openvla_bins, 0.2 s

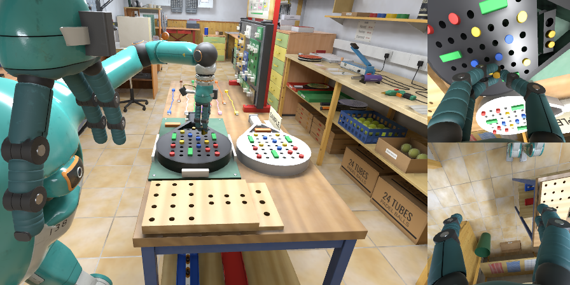R -128 20 256, -4 90 44, 4 -44 90, 126, tips 0 -75 146, 12 74 147, -12 74 147. L -34 -54 910, -4 89 45, 24 -43 87, 1, tips 0 10 145, 12 -10 146, -12 -7 146. Base. Camera 445, 4 -90 -44

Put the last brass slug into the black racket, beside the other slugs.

128 128 128 128 128 128 255 128 128 128 128 128 128 128 128 128 116 118 148 128 131 131 0 128 128 128 128 128 128 128 128 128 128 128 128
